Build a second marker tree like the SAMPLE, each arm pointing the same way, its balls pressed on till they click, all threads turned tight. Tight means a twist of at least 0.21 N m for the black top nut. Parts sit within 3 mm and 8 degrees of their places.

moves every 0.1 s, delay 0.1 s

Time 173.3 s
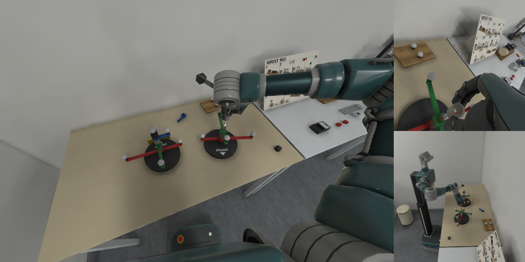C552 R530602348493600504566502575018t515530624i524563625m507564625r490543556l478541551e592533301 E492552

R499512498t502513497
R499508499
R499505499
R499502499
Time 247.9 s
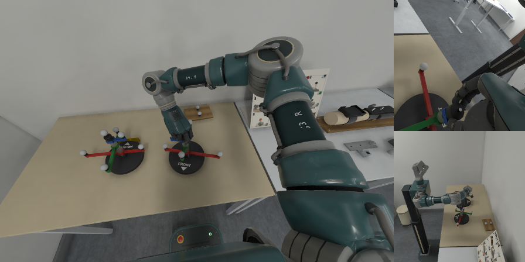C552 R487610328500600501549500413021t515526625i524563625m506562625r490543556l478542551e540538321 E492552

R500499497500562501500
R500500497500562501500
R500500497500562502500
R500500498500562502500
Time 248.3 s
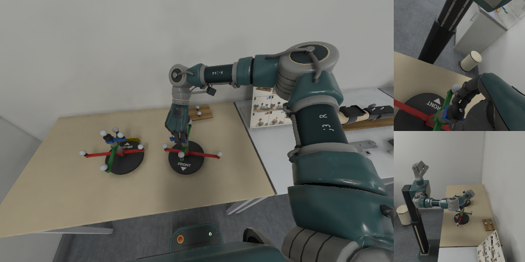C552 R486611328501600500466501406021t513526624i524563625m506563625r490543556l478542551e557540320 E492552

R500500498501562501500t506519495i499494498
R500500498501561501500
R500499498501553501500t507519495
R500499498501542502500
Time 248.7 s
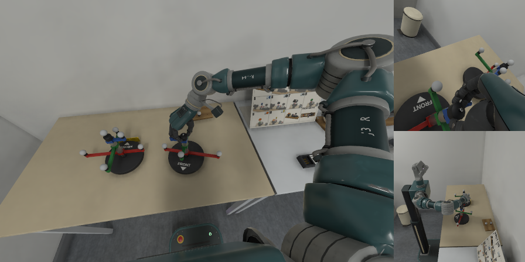C552 R486611329501600500407501462022t513527624i524564625m506564625r490543556l478542551e574534313 E492552

R500499498501525501500
R500499498501511501500i498491497m500492497
hold
hold
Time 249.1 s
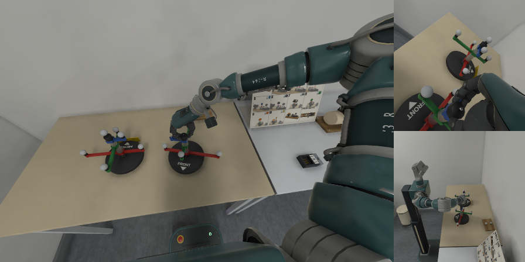C552 R486611329500600499400500493021t514528624i524565625m506565625r490543556l478542551e577525309 E492552

R499499497t504515496i499491498m500493498
R499499497501498500500t502506498i500496499m500497499
Rt500499500i500501500m500501500
R499500497500496500500t500499500m500501500
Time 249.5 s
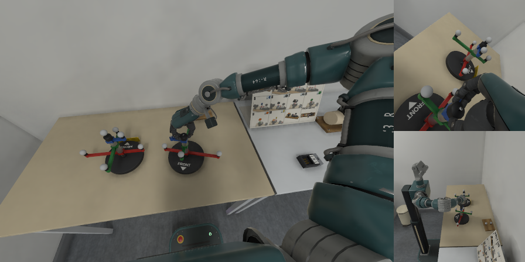C552 R486610329500600500400500492023t515528624i524566626m506565626r490543556l478542551e577525308 E492552

R499500497500487500500t500499500i500502500m500502500
R499500497500476500500t500498500i500502500m500502500
R499500498500461500500t500496500i500504500m500504500
R498500498500449500500t500494500i500505500m500506499r500499502l500499501e476527519
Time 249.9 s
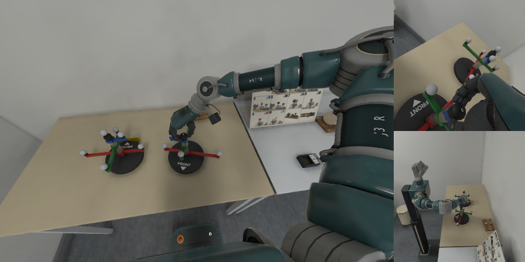C552 R486611329500600500405500470028t514525624i524568626m506568626r490543556l478542551e577531311 E492552

R498500498500443500500t501496500m500506499r500498506l500498503
R498499498500441500500m500503500r500498504l501498506
R499500498500441499500m501500500r500498506l501499503
R499499498500442499500r500499505l501498503
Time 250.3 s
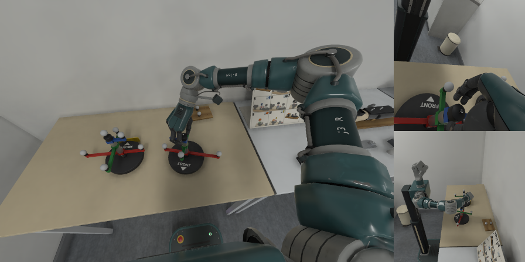C552 R486611328499600500454500411037t515521624i524572626m506574625r490541561l478540555e565540318 E492552

R500500498500442499500m500499500r500499505l501499503
R500500498501442499500r500500502
R500500499501441499500r500500501e459494503
R500499499501441498500l500500501
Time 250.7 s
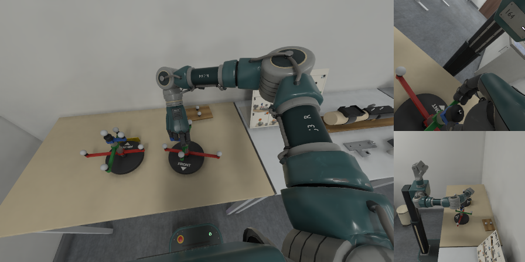C552 R486611328499600500531500405037t515521624i524573626m506573625r490540566l479539558e548542322 E492552

R500499499501441498500l500500501
R500499499501442499500
R500500500501442499500e483478495
R501500501501442499500e488471493
